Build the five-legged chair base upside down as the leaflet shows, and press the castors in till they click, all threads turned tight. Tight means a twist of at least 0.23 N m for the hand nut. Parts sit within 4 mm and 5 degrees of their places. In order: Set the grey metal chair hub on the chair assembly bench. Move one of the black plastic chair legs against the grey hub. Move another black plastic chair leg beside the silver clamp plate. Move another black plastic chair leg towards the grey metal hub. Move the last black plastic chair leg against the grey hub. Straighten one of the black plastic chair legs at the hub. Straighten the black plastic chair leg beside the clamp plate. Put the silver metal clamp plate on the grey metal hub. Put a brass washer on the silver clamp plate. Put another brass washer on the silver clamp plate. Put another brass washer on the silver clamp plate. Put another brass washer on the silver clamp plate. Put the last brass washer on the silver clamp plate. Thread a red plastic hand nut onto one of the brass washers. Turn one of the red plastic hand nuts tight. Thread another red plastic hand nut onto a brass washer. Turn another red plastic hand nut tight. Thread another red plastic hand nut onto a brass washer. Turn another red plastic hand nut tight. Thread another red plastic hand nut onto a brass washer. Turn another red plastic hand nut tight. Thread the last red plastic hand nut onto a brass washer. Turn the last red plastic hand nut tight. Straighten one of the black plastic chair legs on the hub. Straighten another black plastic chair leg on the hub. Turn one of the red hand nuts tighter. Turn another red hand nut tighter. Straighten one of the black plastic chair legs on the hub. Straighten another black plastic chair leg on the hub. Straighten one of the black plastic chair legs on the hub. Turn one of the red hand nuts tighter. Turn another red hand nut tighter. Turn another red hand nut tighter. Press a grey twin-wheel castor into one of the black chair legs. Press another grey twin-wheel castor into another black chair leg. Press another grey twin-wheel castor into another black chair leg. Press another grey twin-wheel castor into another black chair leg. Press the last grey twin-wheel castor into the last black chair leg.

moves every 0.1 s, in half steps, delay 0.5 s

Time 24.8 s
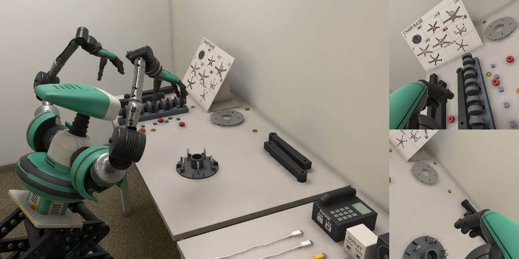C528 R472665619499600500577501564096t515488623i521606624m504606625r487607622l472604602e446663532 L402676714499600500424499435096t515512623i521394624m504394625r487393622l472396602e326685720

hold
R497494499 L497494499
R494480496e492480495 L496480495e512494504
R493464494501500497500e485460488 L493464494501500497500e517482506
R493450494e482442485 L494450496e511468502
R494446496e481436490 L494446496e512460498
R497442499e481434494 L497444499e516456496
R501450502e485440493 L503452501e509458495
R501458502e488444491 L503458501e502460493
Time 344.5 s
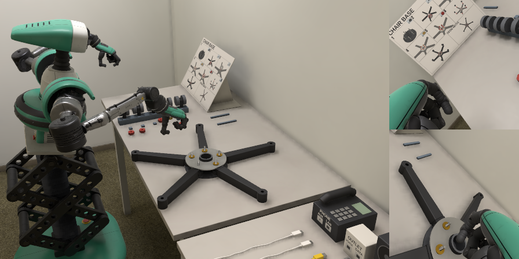C528 R477704626500600500586500551026t516519607i517574608m506544575r490540567l479539560e399661549 L383697802500600501401501489021t517478607i517428608m507456575r491460566l478461560e285673771

R515520603502508499500t501499500i500503501m500500501r500500501l500500501
R508520604502508499500
R500524604500508500500
R494524605500510500500
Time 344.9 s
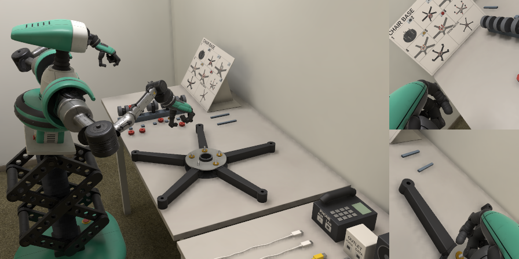C528 R483707645499600500588501547022t516521606i517571607m506544574r490540566l479539559e422672559 L383697802500600501401501489021t517478607i517428608m507456575r491460566l478461560e285673771

R487522605502510499500
R480524603502510499500e535516596
R473524600499510498500e527512597
R466524600500510500500e519514597
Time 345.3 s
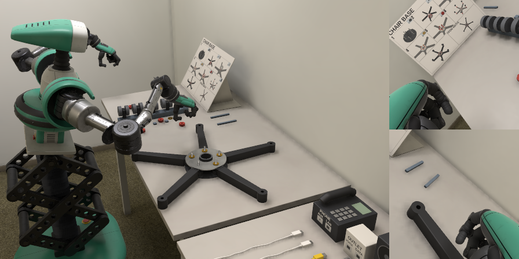C528 R486712670499600500591500541021t517522606i517571608m506544574r490540566l479539560e439680576 L383697802500600501401501489021t517478607i517428608m507456575r491460566l478461560e285672771

R459524598502508499500e511516598
R457526597502510499500e505508596
R454526596500510500500e500502598
R454526594500510500500e492502599
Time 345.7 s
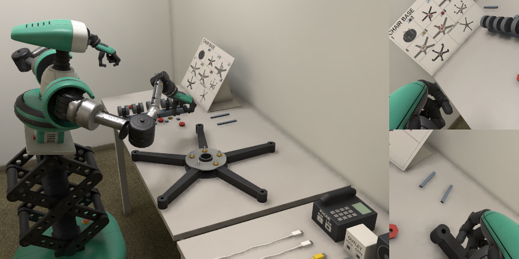C528 R483718692499600500594501535021t517522606i517572608m506544574r490540566l479539560e448686597 L383697802500600501401500489021t517478607i517428608m507456575r491460566l478461560e285673771

R455526591500508500500e485508597
R458524588502508499500e477508594
R464520575502508499500e475506577
R471514555500506500500e477502560
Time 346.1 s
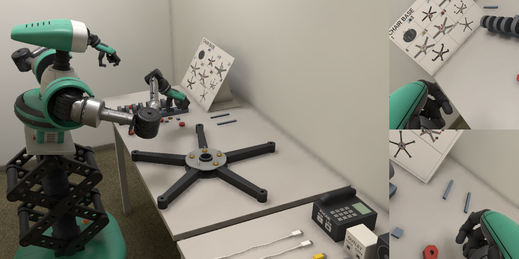C528 R475723712500600500596500528021t517522606i517572608m506544574r490540566l479539560e451688618 L383697802500600501401500489021t517478607i517428608m507456575r491460566l478461560e285672771

R484508531e486502533
Re495500510
hold
R499498498503500501500
